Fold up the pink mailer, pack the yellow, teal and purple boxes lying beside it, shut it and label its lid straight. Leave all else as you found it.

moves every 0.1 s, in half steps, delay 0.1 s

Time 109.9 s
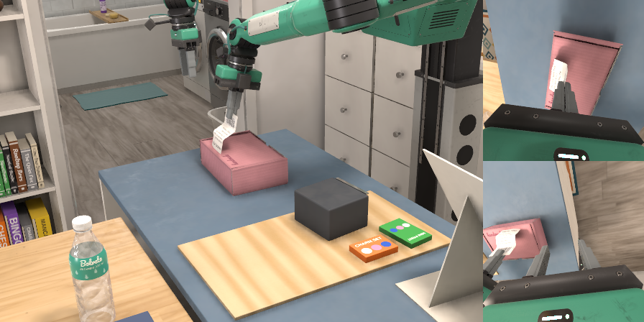C524 R457619673506599487460514591053e484533764 L489638631477597490588526539000e553557564

L529544512
L524544508
L516538505
L510530503
L507522500
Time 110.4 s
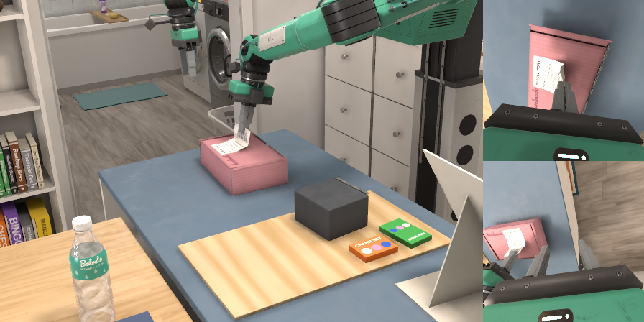C524 R457619673506599487460514591053e484533764 L493648633477597490588525539000e553563565

L504514501
hold
L503510500498500499516
hold
L501506498
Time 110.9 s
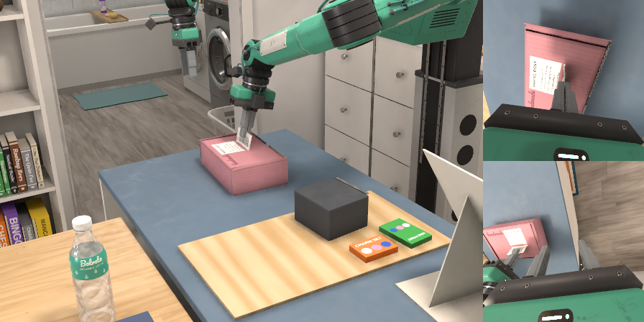C524 R457619673506599487460514591053e484533764 L494651634476597489588526539016e553564565

hold
L506498499501500498517
L518500506507500488500
L531500512512500474517
L538502516516500469500
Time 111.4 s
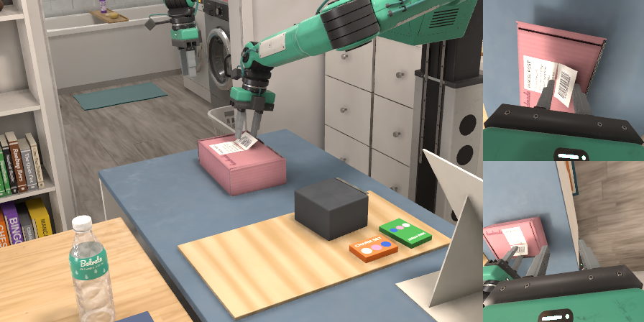C524 R457619673506599487460514591053e484533764 L497652635486599493590516540051e553565565

L538502516515500471500e502512501
L533510513509500482500e499512504
L527518511e499512504
L518524506501500498500
L509522502
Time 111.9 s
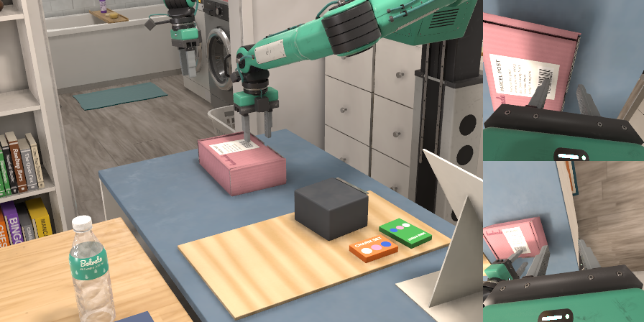C524 R457619673506599487460514591053e484533764 L504655638500600500591500540050e554568565

L503514500
L503510500
L500498497
L494486495
L471482485
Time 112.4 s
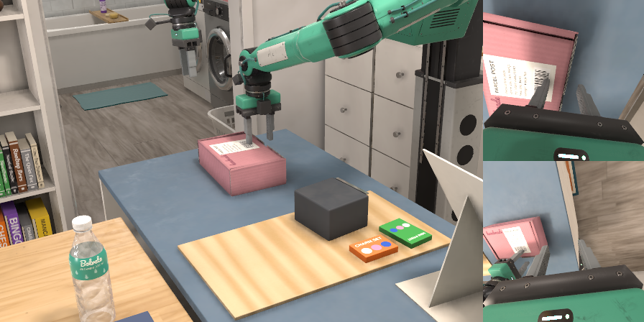C524 R457619673506599487460514591053e484533764 L503655637500600500591500540050e554568565

L453488476
L446496471
L451504475
L469514484e491508515
L488522493e493510512
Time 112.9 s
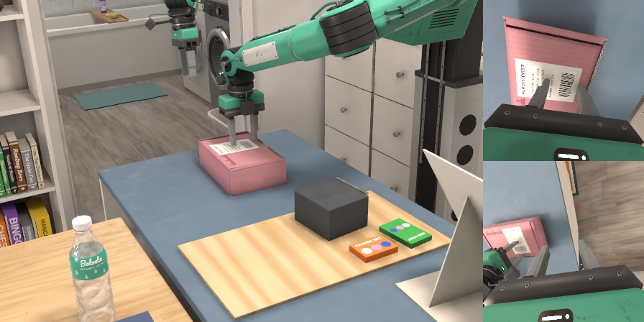C524 R457619673506599487460514591053e484533764 L491655632501600500591500540050e552569568

L500516497
hold
hold
hold
hold
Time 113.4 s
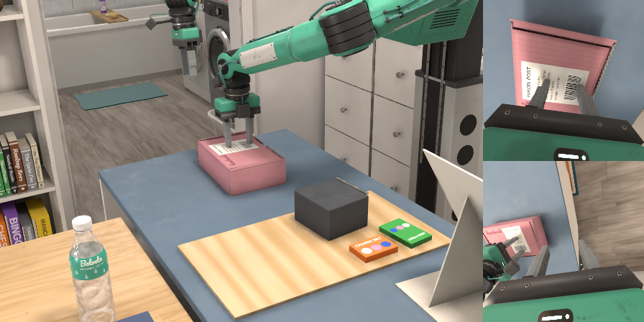C524 R457619673506599487460514591053e484533764 L490655632499600499591501540050e552569569

hold
L502508497
L502500497
L502492497500500500500
L505478496
L509442495
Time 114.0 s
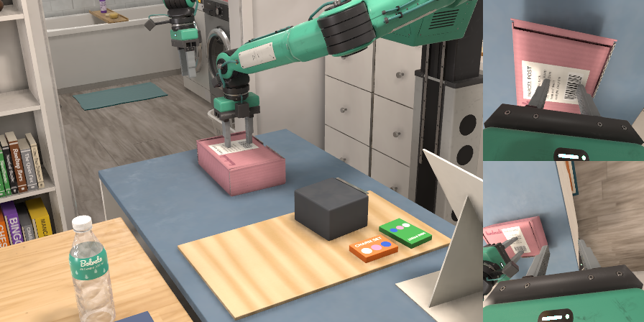C524 R456619673506599487460514591053e484533764 L490653632499600499591501540050e552568568

L515410484500498500507
L530406458498500503500e531440450
L548424428496500505510e554444430
L558436411497500508500e570452422
L563442405497500508506
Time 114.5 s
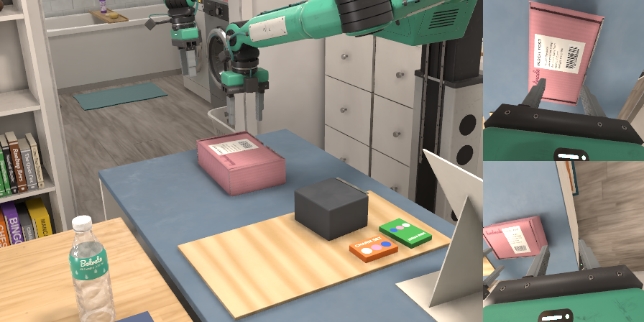C524 R457619673506599487460514591053e484533764 L498633618495600498591506541064e562554553

L566446404498500506500
L560450412496500505500
L538468444
hold
hold
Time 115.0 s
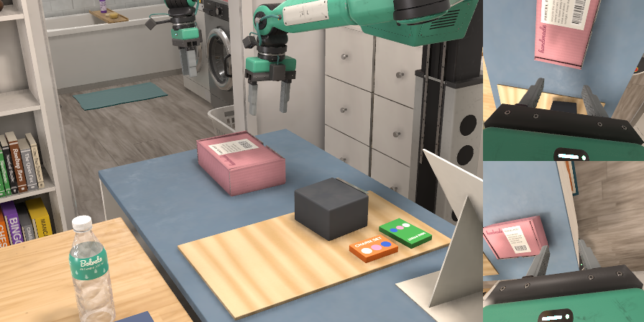C524 R457619673505599487460514591053e484533764 L509623600491599496591510540070e580548539

L500500503500500500500
hold
hold
hold
hold
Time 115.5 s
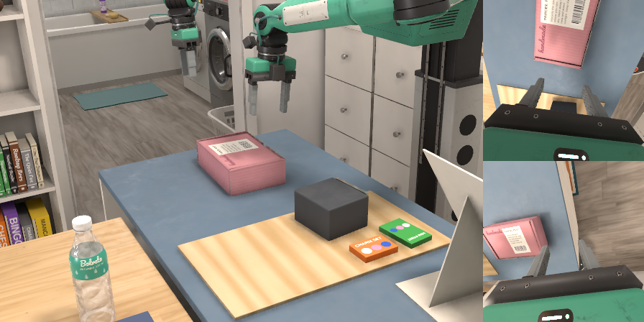C524 R457619673506599487460514591053e484533764 L509623601491599496591510540070e580548539

hold
hold
hold
hold
hold
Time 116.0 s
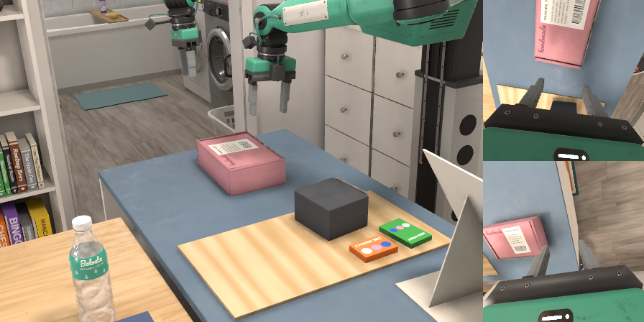C524 R457619673506599487460514591053e484533764 L509623601491599496591510540070e580548539

hold
hold
hold
hold
hold
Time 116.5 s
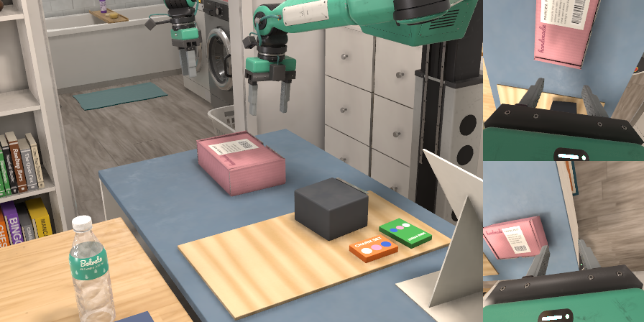C524 R457619673506599487460514591053e484533764 L509623601491599496591510540070e580548539

done
